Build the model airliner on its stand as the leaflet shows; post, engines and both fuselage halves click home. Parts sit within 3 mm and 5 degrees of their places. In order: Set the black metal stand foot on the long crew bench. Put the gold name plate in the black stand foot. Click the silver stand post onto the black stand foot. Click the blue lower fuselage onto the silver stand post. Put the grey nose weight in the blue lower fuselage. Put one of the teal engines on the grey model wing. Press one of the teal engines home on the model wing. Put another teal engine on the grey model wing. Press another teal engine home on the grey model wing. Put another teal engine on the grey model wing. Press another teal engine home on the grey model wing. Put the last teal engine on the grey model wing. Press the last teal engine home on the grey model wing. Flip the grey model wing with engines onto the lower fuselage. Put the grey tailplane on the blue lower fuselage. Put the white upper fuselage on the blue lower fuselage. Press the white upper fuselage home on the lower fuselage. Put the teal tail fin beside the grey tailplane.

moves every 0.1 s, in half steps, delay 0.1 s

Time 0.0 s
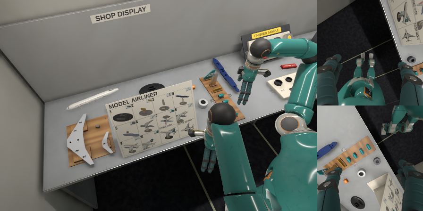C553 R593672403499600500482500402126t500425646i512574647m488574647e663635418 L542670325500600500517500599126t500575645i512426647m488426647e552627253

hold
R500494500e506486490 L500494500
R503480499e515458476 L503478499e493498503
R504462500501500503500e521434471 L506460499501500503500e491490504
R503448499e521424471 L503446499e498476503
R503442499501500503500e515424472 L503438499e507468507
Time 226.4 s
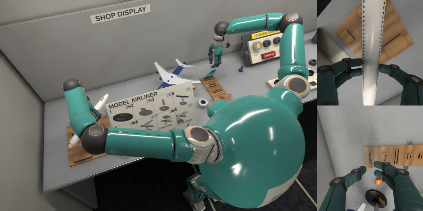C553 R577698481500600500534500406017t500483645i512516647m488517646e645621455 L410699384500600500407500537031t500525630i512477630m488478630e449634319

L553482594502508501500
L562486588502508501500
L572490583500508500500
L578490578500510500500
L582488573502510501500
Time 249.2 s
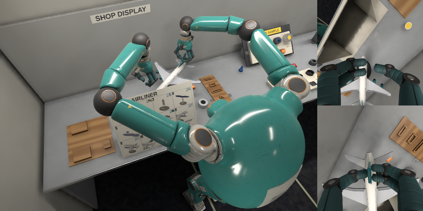C553 R532690480500600498582499443006t500487629i512510631m488511630e601627453 L479672416500600500417500556014t500516629i512485630m488485630e456621346

Rm500504500
hold
hold
R499488502 L500500500
R499470502
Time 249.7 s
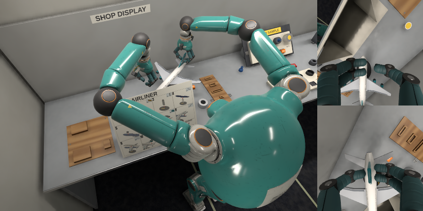C553 R532690480500600498582499443017t500482629i512516631m488516630e601627453 L479672416500600500417500556014t500516629i512485630m488485630e456621346

R503452500
R508446499
R530446504
R559452509
R580458513
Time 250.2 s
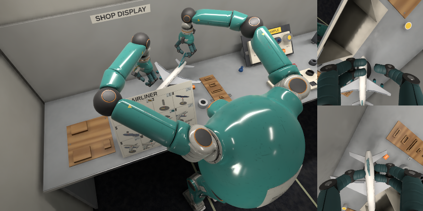C553 R534678481499600498582499443017t500482629i512516631m488516630e603621452 L479672416500600500417500556014t500516629i512485630m488485630e456621346

R586464515
R580470513
R571474508
R557480505
R546486506
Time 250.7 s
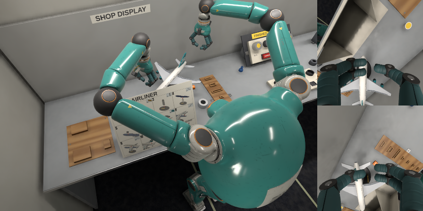C553 R555669484499600498582500443017t500482629i512516631m488516630e624615454 L479672416500600500417500556014t500516629i512485630m488485630e456621346

R533490503
R522494502
R512496502
R504498501
hold
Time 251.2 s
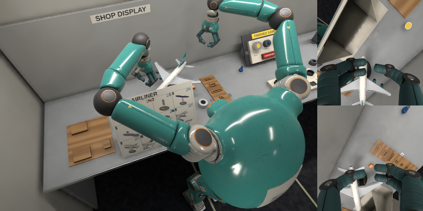C553 R564666485499600498582499443017t500482629i512516631m488516630e631614454 L479672416500600500417500556014t500516629i512485630m488485630e456621346

hold
hold
hold
hold
hold
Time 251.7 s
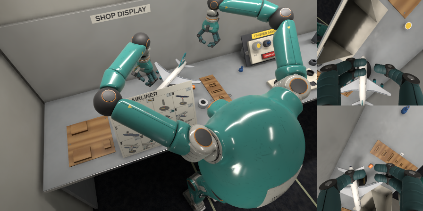C553 R564666485500600498582499443017t500482629i512516631m488516630e631614454 L479672416500600500417500556014t500516629i512485630m488485630e456621346

hold
hold
hold
hold
hold
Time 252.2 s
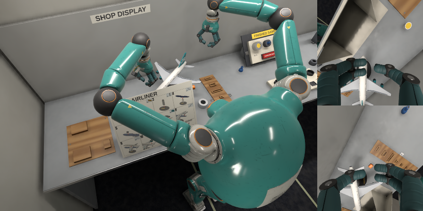C553 R564666485500600498582499443017t500482629i512516631m488516630e631614454 L479672416500600500417500556014t500516629i512485630m488485630e456621346

done
